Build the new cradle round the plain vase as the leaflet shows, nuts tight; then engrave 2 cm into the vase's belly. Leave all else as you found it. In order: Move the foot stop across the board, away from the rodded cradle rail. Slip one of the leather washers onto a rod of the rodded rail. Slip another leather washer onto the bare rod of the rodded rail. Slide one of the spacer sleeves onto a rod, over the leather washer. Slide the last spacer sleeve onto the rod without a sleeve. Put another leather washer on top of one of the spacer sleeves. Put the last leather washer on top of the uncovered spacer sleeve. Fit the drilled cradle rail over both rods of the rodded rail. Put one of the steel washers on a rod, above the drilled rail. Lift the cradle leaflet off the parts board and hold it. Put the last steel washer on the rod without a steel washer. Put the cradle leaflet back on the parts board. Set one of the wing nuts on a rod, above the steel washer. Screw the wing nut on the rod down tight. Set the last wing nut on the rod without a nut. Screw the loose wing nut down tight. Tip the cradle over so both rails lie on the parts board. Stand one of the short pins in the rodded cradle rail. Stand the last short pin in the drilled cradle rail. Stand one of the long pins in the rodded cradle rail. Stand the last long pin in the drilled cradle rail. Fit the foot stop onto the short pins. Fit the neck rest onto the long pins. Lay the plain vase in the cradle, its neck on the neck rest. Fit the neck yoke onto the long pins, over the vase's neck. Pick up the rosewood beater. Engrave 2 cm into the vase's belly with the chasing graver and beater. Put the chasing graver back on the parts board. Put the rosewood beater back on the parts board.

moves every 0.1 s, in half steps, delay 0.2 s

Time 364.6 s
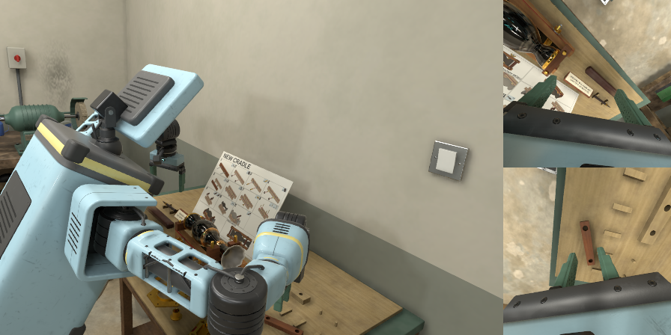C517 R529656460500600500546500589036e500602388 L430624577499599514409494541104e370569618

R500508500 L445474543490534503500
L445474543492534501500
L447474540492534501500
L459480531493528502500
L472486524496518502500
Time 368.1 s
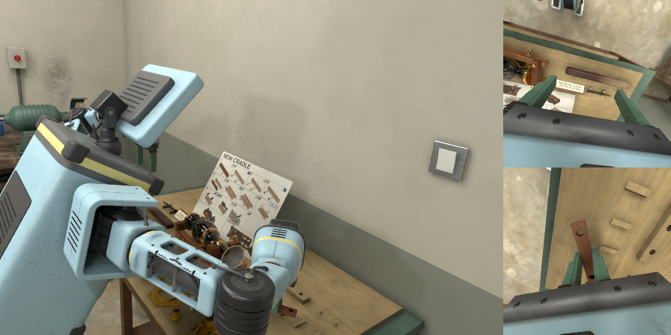C517 R525662468501600500534500594019e503604392 L408614594501600500439500579104e338581620

R460462560502466501500
R460460560500466500500
R460460560499466502500e528488562
R460462560500466500500
R460464560500466500500
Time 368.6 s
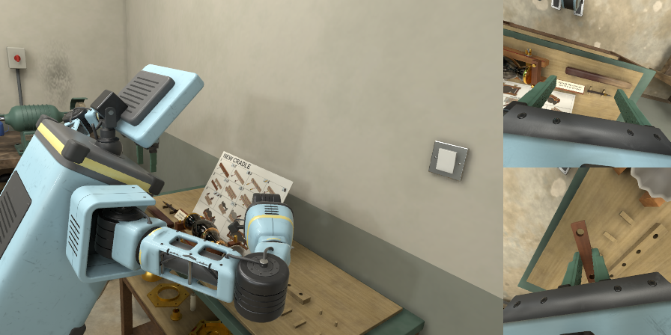C517 R513651484500600500503500600019e510604405 L408614594501600500439500579104e338581620

R460468560500466500500
R460472560500466500500
R461478558500466500500
R461482558502466501500e511486568
R461488558502468501500
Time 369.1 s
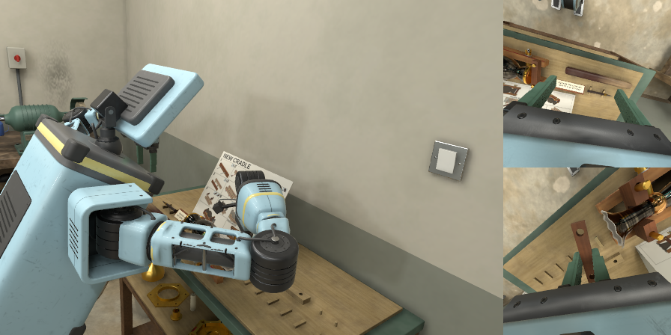C517 R502642500501600500471500596019e516601423 L408614594500600500439500579104e338581620

R463492555500470500500
R472496544500474500500
R480498530500482500500
R489500514
R498500503500498500500
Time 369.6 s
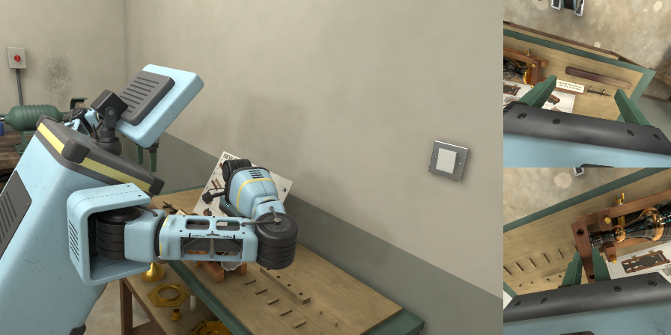C517 R493640515500600500445500583019e518599442 L408614594501600500439500579104e338581620

hold
hold
R500500500
hold
R493502510
R483502525
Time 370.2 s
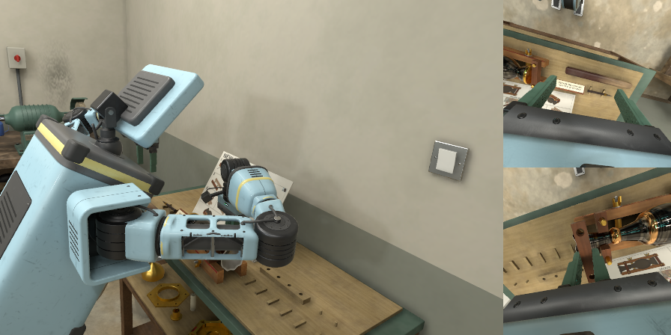C517 R492640515500600500444500583019e518599443 L408614594501600500439500579104e338581620

R478506536
R477512537
R482516527
R490518513
R498522503
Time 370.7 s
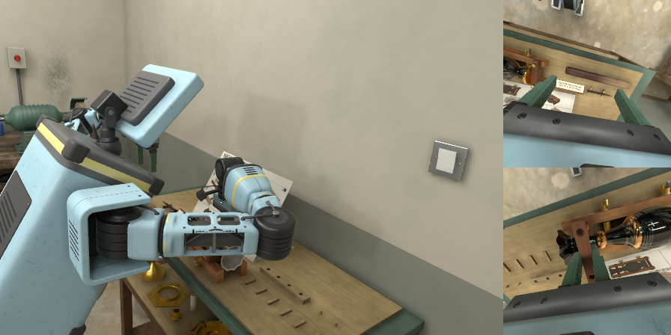C517 R488642522500600500444500583019e518600451 L408614594501600500439500579104e338581620

R500524500
R500524500
R500524500
R498518499
R498508499
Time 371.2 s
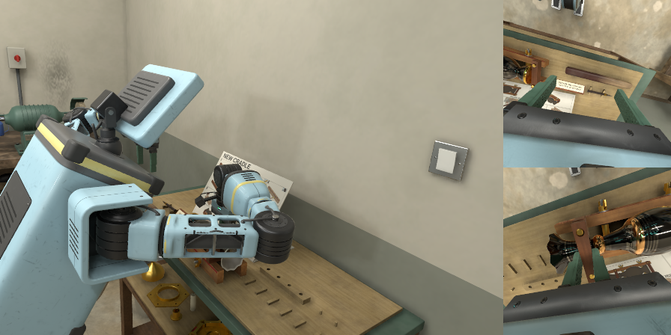C517 R487648523500600500444500583019e517603452 L408614594501600500439500579104e338581620

R500504500
hold
hold
R500500500
hold
hold
hold
R500500500
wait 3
R500500500500500500510
hold
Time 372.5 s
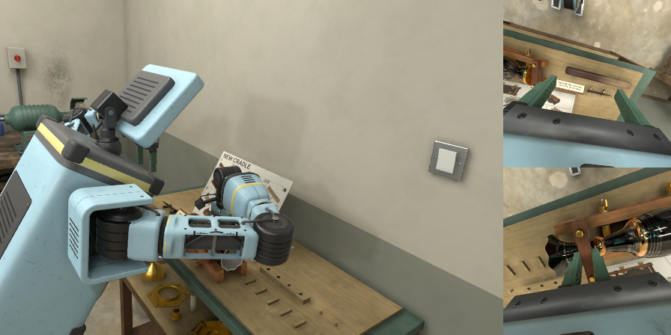C517 R487649523500600500444500583019e517604452 L408614594501600500439500579104e338581620

hold
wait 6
R501502498
hold
hold
R502482497
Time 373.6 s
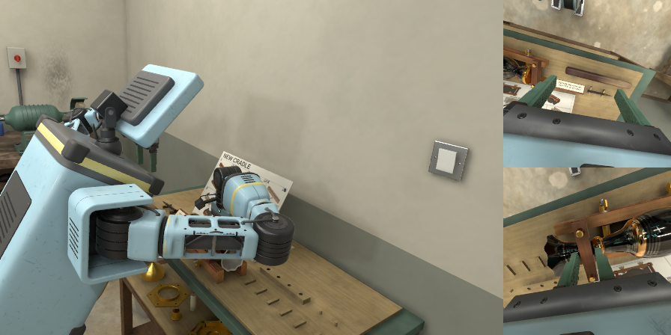C517 R487649523500600500444500583028e517604452 L408614594501600500439500579104e338581620

R503460492
R507442470500498500500
R512438444
R520442425500498500500e503466427
R520450417500496500500e498456413
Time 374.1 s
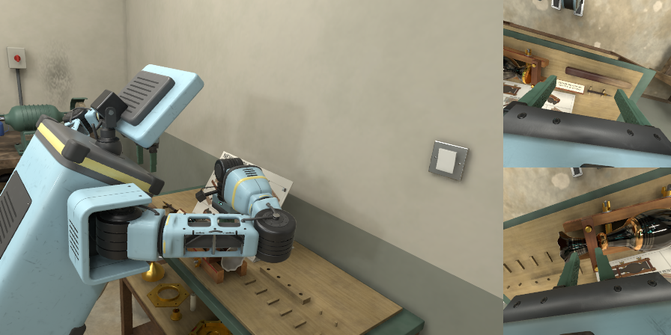C517 R488639519500600500443500582029e518601450 L408614594501600500439500579104e338581620

R520454415e493460407
R520456415500498500500e487474408
R522454414500498500500
R522454414499496502500
R521456416
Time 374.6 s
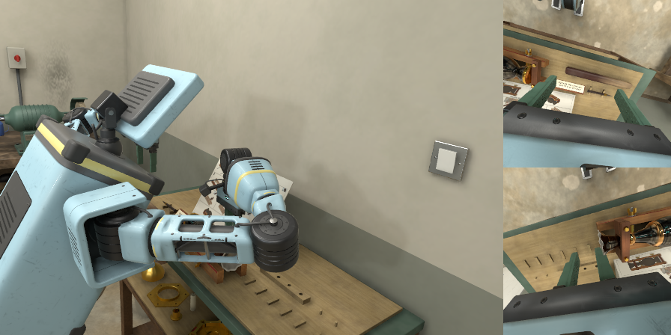C517 R494626496500600501441500581029e517591426 L408614594501600500439500579104e338581620

R519458422
R516466439498498499500
R511476458
R506488479
hold
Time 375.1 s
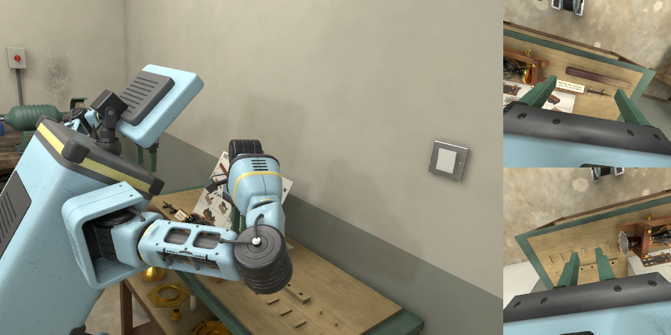C517 R499615476500600501439500580029e510590406 L408614594501600500439500579104e338581620

hold
hold
B498502497
B493507490
B487513480
B480521470
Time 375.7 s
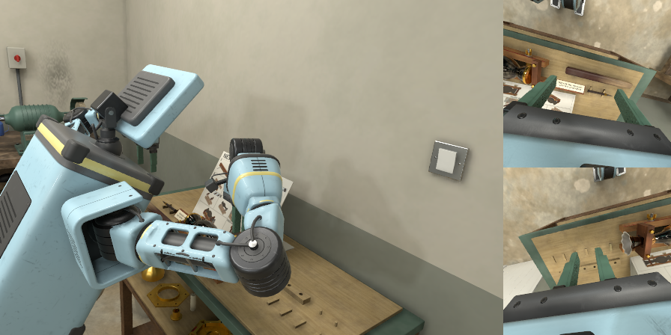C517 R499615474500600500440500580029e509590404 L408614594500600500439500579104e338581620

B474527461
B471531455
B469534451
B468535450
B468534451
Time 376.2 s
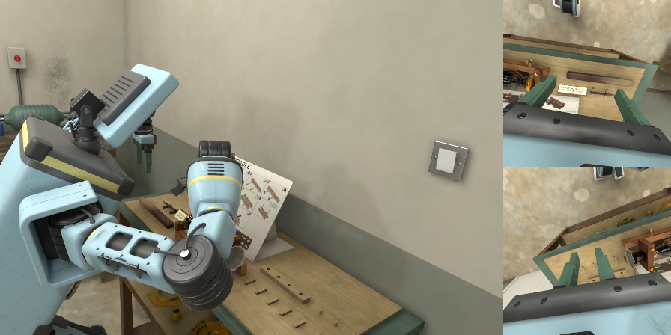C517 R479614462500600500451500587029e483590392 L405614593500600500450500587104e340581627

B471531454
B475527460
B480521468
B486515478
B493508489
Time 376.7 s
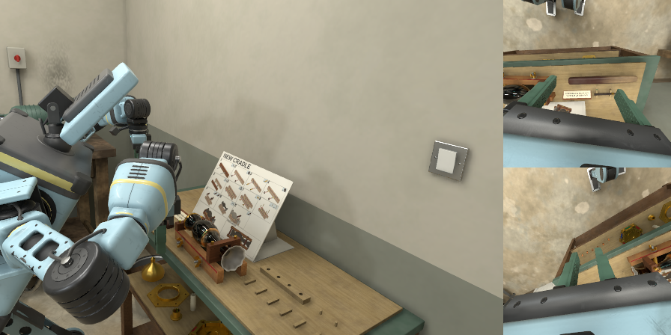C517 R450614450501600500468500595029e437590380 L401614592501600500467500594104e343581639

hold
hold
hold
hold
hold
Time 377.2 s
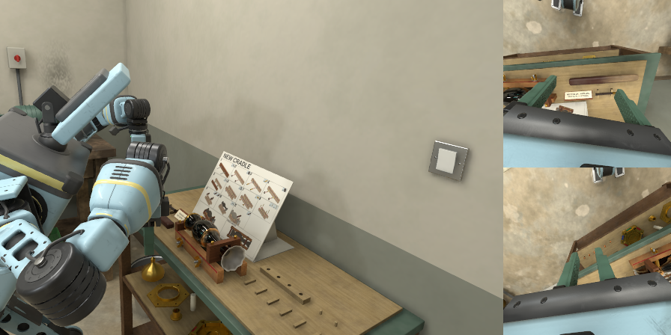C517 R448615449500600500470500595029e433590379 L401614592500600500468500595104e344581640

R500500500
hold
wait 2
R499500508499492497500 L503510505500508500460
R501500517497482495500 L505520510500516500460
R502500526495474494500e518484523 L508530515500524500460
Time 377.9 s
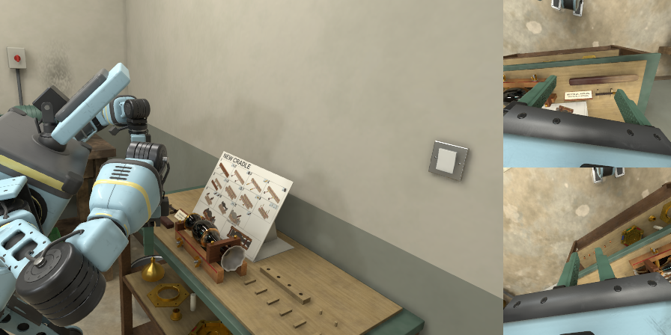C517 R447614450501600500469500595029e433590380 L401614592501600500469500595104e344582640

R502500532494470492500e520480523 L511536518500532500500
R502498534495468490500e519474527 L510540520500534500500
R504498535497466491500e515472526 L510540520501534498500
R504498535495466490500e517476526 L510540520501534498500
R501500536495466490500e517478526 L510540520503534499500
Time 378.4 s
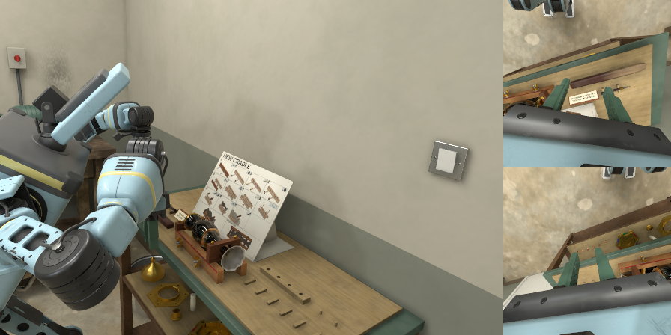C517 R448614456507600497448506585029e438586385 L403622596500600499492501600060e343585641

R501500536494466492500e515476526 L512540521502534501500
R504498535494466492500e515480526 L512540521500534500500
R504498535494466492500 L510540520500534500500
R501498536495466490500 L510540522501534498500
R501498536497466491500 L510538520501534498500
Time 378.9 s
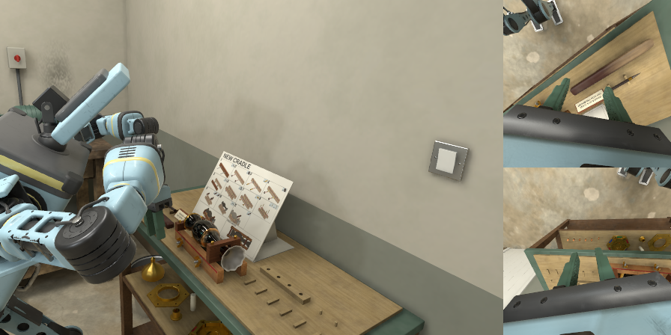C517 R448614467518598496423517561029e443579395 L407634602500600500528500596060e341591642

R503500537497466491500e510484526 L510538520500534500500
R504500535494466492500e506474527 L510540520500534500500
R502498534494466492500e506478527 L512540521501534498500
R501498536495466490500e510488528 L510540520501534498500
R503498537495466490500e512492529 L510540520500534500500
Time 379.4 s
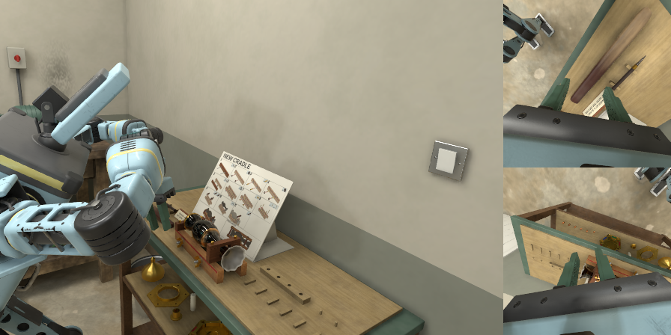C517 R449614476526596498410525536029e446575401 L409644607500600500554501584060e340593642

R503500537496466492500 L510542520502534501500
R503500537496466492500 L511544518503532499500
R501498536495466490500 L507544511501520498500
R499498535495468490500 L503540505500508500500
R500498527496476492500 L499524502
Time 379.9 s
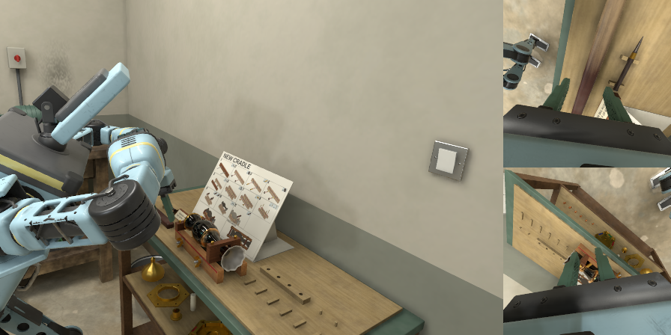C517 R450614485534594503406534504029e449573409 L412655612500600500578500563060e341596642

R502500520499484496500 L502508501
R501500509501490498500 L500500500
R499500502
hold
L500500500
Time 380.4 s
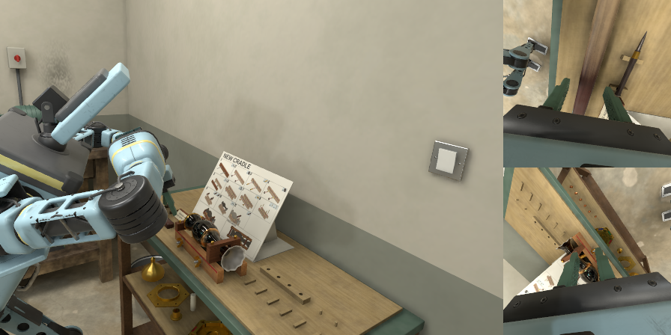C517 R450613492538592508409539484029e450573414 L413661613500600500580500560060e342598642

L500502500500502500500
L500514500
L500528500500504500500
L500534500
L502532501
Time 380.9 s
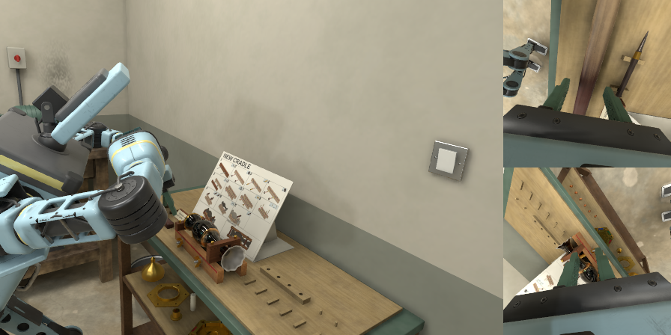C517 R450613492538592508409539484029e450573414 L413663613500600500581500559060e342598642

L500528500
L500526500
L499522502e502498501
L500514500
L500506500
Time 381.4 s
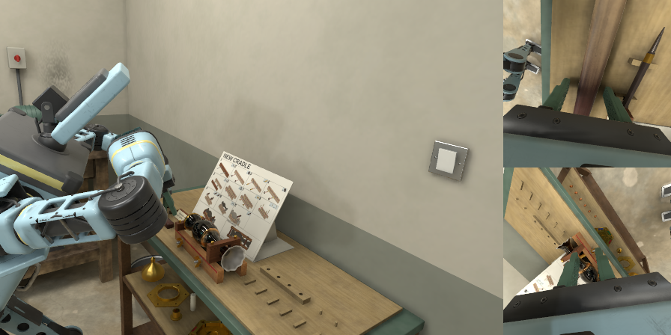C517 R450613492538592508409539484029e450573414 L413671613500600500582500558060e343601642

hold
L500502500
hold
L500502500500502500460
L500502500500502500460
L500502500500500500460
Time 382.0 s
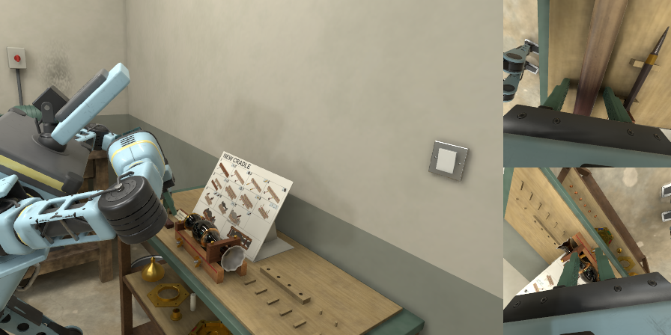C517 R450613492538592508409539484029e450573414 L413672613500600500582500558059e343600642

L500502500500500500462
hold
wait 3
R500500500500500500531 L501478496498500499500
L506452487496498501500
L522436463487496502500
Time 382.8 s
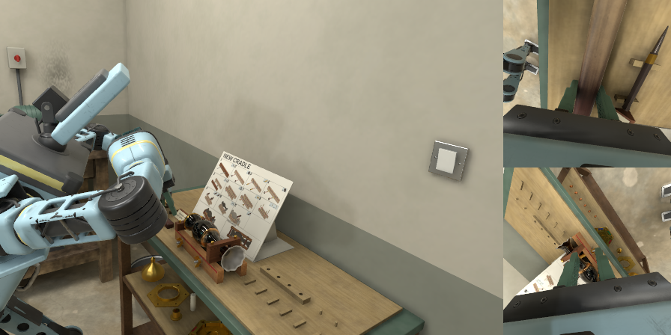C517 R450613492538592508409539484029e450573414 L413672613500600500582500557032e343600642

L536434438477494505500
L547436425472492508500
R501500503 L549440419472490508500e562480488
R501500509499492497500 L549442417472490508500e561480486
R501500517497484495500 L549442417470492507500e560484483
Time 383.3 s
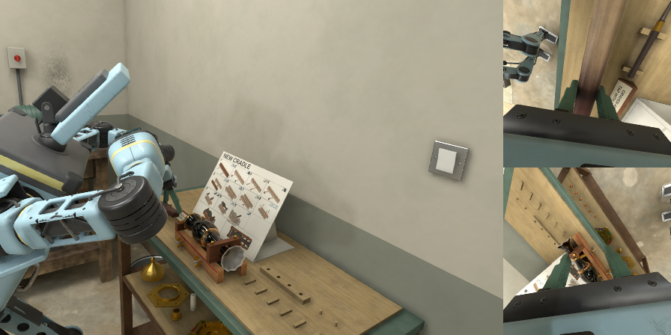C517 R450613492538592508409539484060e450573414 L420657602497599485579512560032e351597641

R500500527495476494500 L548444416470492507500e559488481
R501498536494468492500 L549442419470490507500e557492478
R501498538495466490500 L549440419470490507500e558494476
R501498536495466490500 L549442419470492507500e557496474
R501498536495466490500 L549440419470492507500e555496471
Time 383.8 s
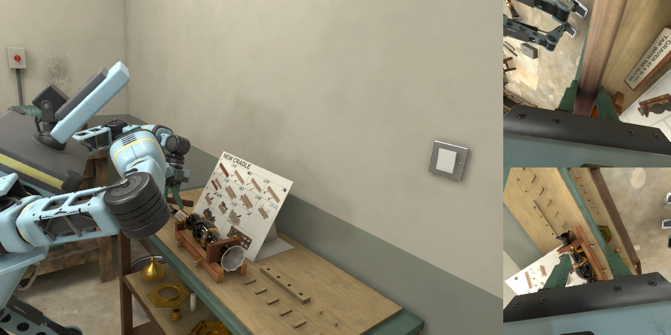C517 R450613498541591512415542467060e451572418 L433641579492591460572534561032e368593636

R501496538495466490500 L549440417470490507500e551494470
R499500537494466492500 L550448415470490507500e552504468
R501500538497466491500e503498518 L553454414468490507500e555510467
R501498538497466491500 L555460413468490509500e552516462
R501496538495466490500 L557462413466490508500e554514456
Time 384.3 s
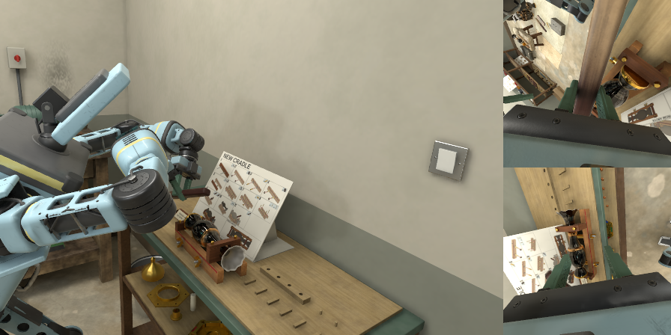C517 R450613508543588520434546441060e453573424 L446626557490576436563555555032e383592628

R499502537494466492500 L555476413466488508500
R500498540497466491500 L554480416468488507500
R499502537494466492500 L542492434475492507500e540548460
R499498537495466490500 L532494453482494505500
R499498537495466490500 L516498478
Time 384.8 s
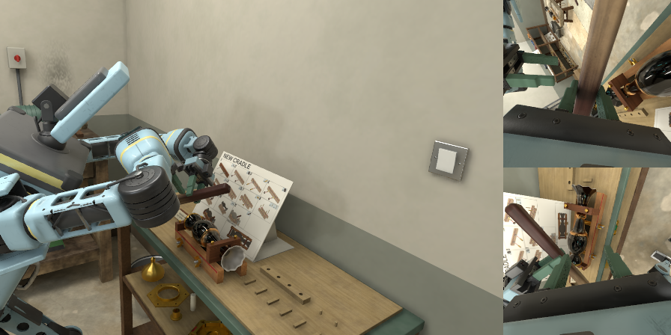C517 R450613518542585530461548421060e454573429 L461618533492553415553574541032e397598616

R499496535497468491500
R498498527497474495500
R498500518497484495500
R499500510499492497500
L500500500
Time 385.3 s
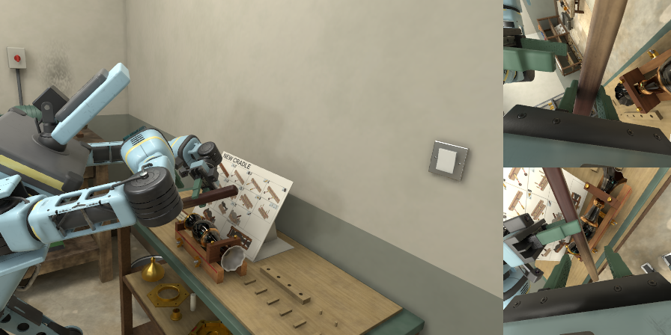C517 R450612528538584539491545411060e455575434 L465617527493546411551578536032e401602612

hold
hold
R506514508
R514528517502500501500
R517536520
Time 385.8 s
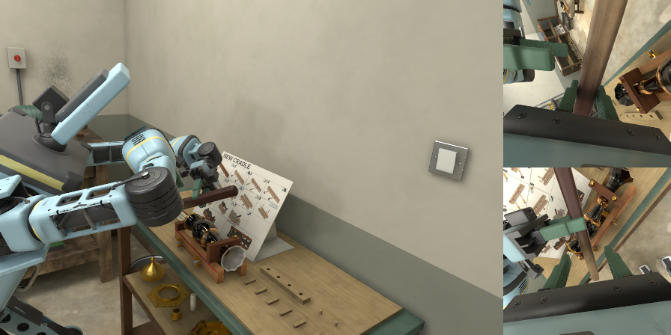C517 R450612529538583540493545411060e455575434 L465617526493546411551578536032e401602612

R517538518
R517538518
R517538518
R514532517e503512511
R511526512
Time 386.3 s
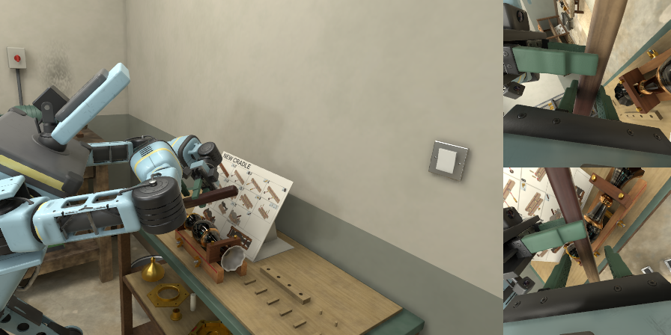C517 R454622534538583540493546411060e456581438 L465617526493546411551578536032e401602612

R506514506
hold
R500500500
hold
R500500500500500500460
R500500500500500500460
R500500500500500500460
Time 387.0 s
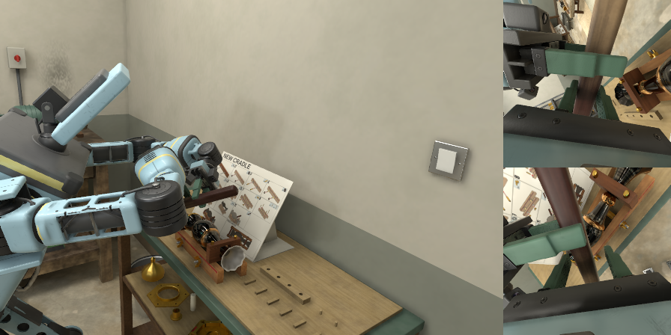C517 R456627536538583540493546412060e457583440 L465617526493546411551578536032e401603612

R500500500500500500460
R500500500500500500468
hold
hold
hold
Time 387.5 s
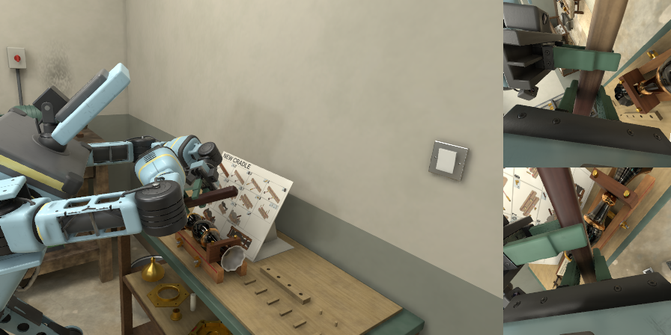C517 R456627537538583540493546411022e457583440 L465617526493546412551578537032e401602612

L500500500498498499523
hold
hold
hold
hold
hold
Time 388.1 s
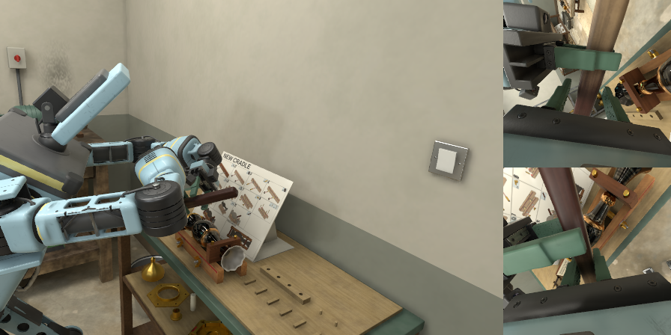C517 R456627536538583540493546412022e457583440 L465617526494545411551578536055e401603612

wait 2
R509498484495496496500 L501488523500500500479
R520500469488492490500 L503476551
R530502453481490486500 L499472577504502499500
R535502444476488482500 L490480589511506499500e478474522
R538502439474486481500 L478506589521508500500e478470524
R541502437474484481500 L465532583531512501500e476476524
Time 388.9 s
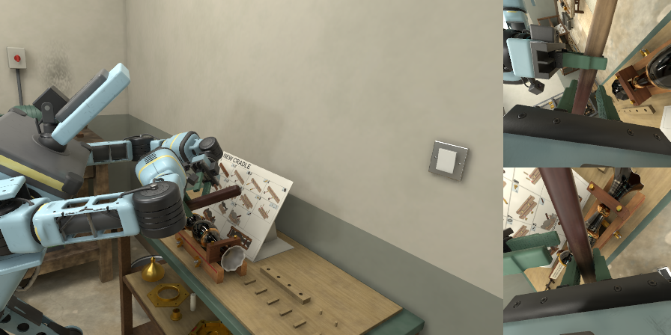C517 R460627530541584536500539408022e457582435 L465613536493546412551578537034e398601615

R541504437474484481500 L457544581535514503500e474482523
R541500437475486479500 L458542579535514501500e472480523
R540502439475486479500 L458546579535514501500e474484521
R540502439474486481500 L456546578535514501500e474486521
R541500437474486481500 L458544579535514501500
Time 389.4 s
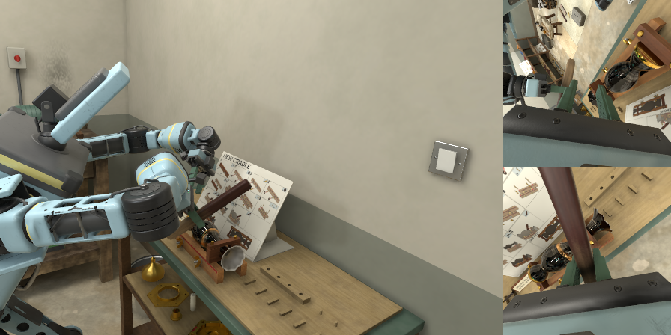C517 R471628514552582523519515403022e455579425 L456620559485568428555566551034e391595622

R541500437475486479500 L458542579535514501500
R540500439475486479500 L460542580535514501500
R540500439474484481500 L459542582535514501500e471486518
R540500439474484481500 L459542582535512503500
R540500439474486481500 L459540582535512501500
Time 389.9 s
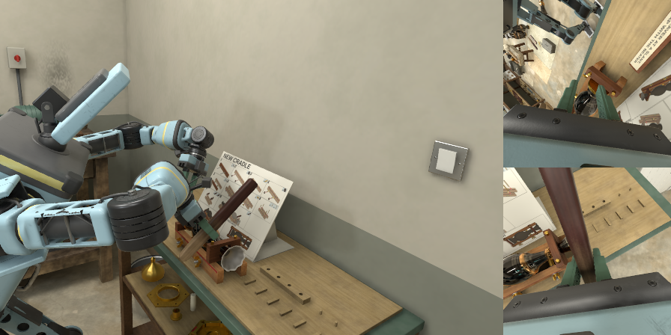C517 R482629497564576512532487406022e452578414 L445632581478587456562548562034e384593628

R538502441476486482500 L459542582535514501500
R537498444478486483500e479500460 L461538582535514501500
R530498457482490484500 L461538582535512503500e470496516
R520498471487494489500 L461538582535512503500
R509498486 L461536582535514501500
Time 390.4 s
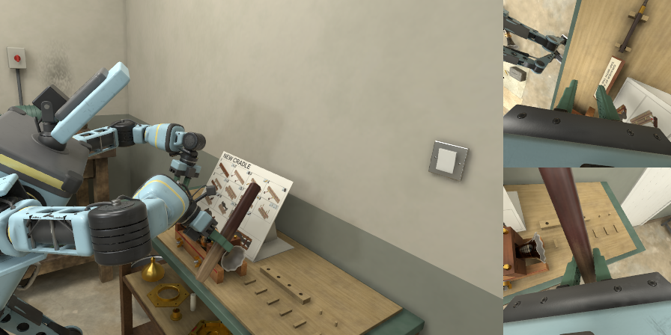C517 R493629481575566505541460418022e447579402 L434643604473596489570527566034e375592633

R504500495 L459538583535514501500
L461538582535512501500
L466540575533512502500
L476542549523508501500
L488540524511504499500e495510503
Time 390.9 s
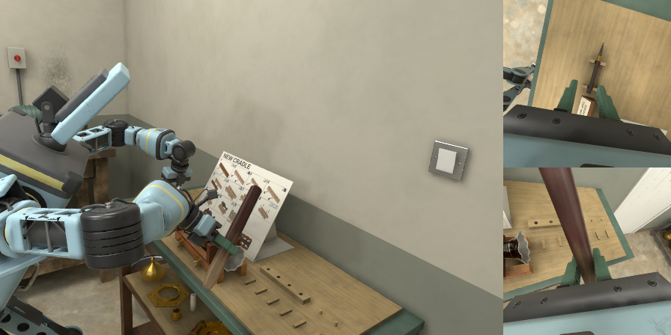C517 R496629477578563503541453422022e446579399 L424653626473594523577507563034e365594637

L495526509e500502500
hold
hold
hold
L503514499500502500500
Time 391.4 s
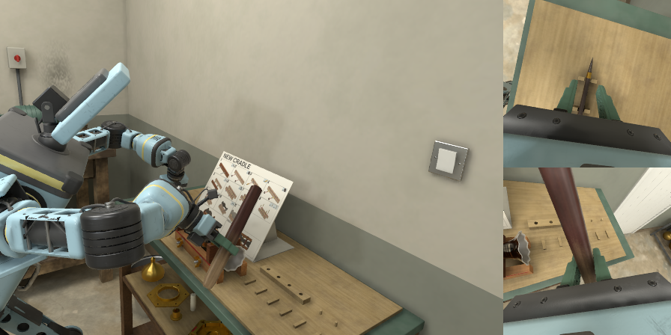C517 R496629477578563503541453421022e446579399 L421661633474591534580500560034e363595638

L503530497
L501534496500502500500
L501530498
L500526500
L500522500
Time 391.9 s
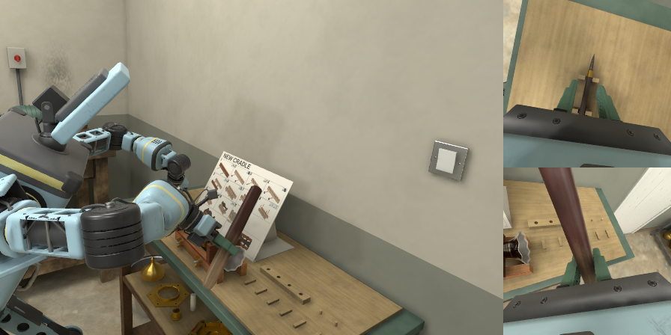C517 R496629477578563503541453422022e446579399 L421666633474590534580500559034e364597638

L500512500
hold
hold
L500500500500500500466
hold
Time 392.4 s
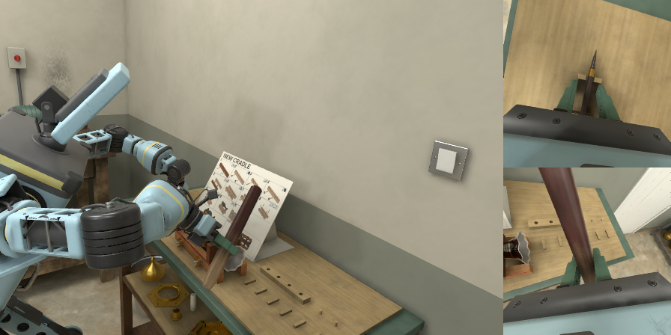C517 R496629477578563503541453422022e446579399 L421670633475590534581500559034e365599638

hold
hold
hold
hold
R496502505495496494500 L505478491499502497500
R493508510492494491500 L511456478495502496500
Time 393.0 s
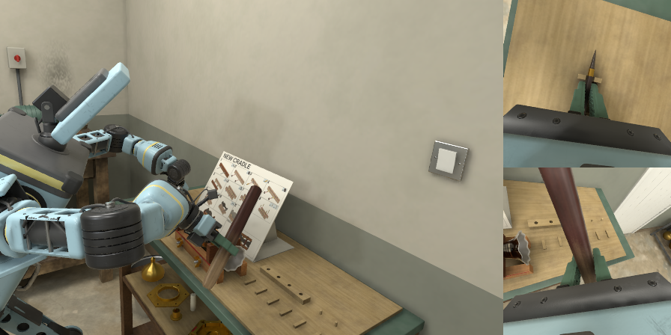C517 R496629477578563503541453422022e446579399 L421670633475590534581500559009e365599638

R489514513487490489500 L525448453488500492500
R488516517481488486500 L539450431481500488500e514478494
R490516520480488485500 L548452416480502485500e526480490
R488516519481490486500 L548452415478502484500e527482488
R491512514487492489500 L548452415478500484500
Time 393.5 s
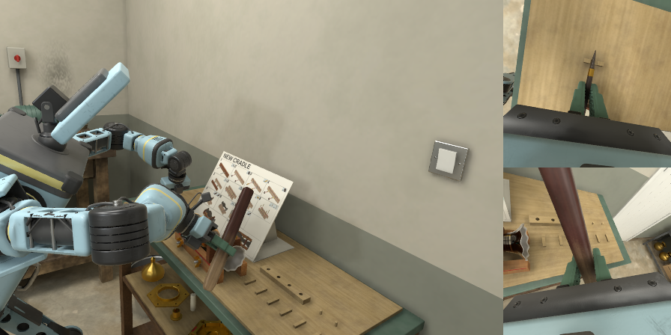C517 R494632480583556503542443430022e448579403 L426661623481594527581500559009e366596637

R494506511492494493500 L550452415478500483500
R496508505 L546456414478502484500
L549452413478502484500e530484484
L548452415478502484500
R499498497501500498500 L548450415478500484500
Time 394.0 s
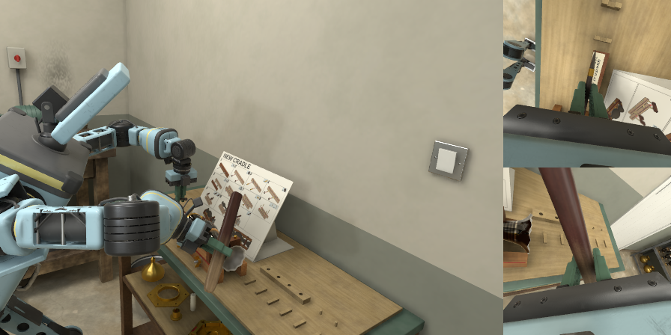C517 R492635483587550503541432440022e451580410 L439648600495600507582500557009e374592633

L548450415478500484500
L548454415480502485500e535488475
L549460413481502486500e541488469
L551466411483502488500e545490464
R500500500 L553474412486500491500
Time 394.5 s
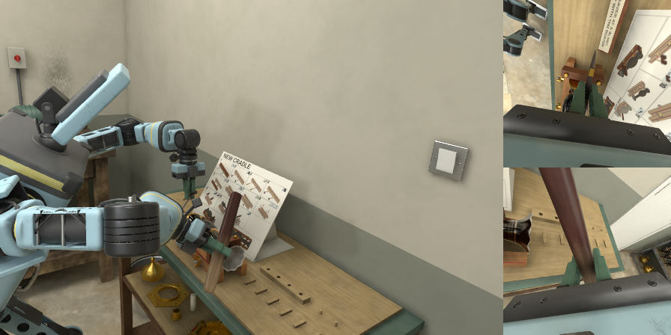C517 R492635483587549503540431439022e451580409 L452635577509599487583500556009e384589627

L555478413492500493500
L553488412495500496500
L555494413497500497500e558490430
L554498414
L551500420
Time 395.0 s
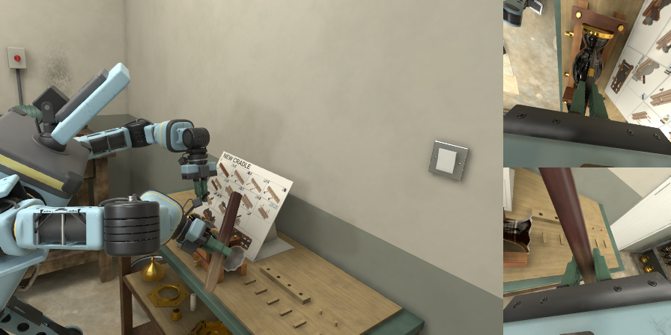C517 R492635483587549503541432439022e451580409 L466628553515596477583500556009e399587614

L538510441
L523518467
L508514488
L503504497
hold
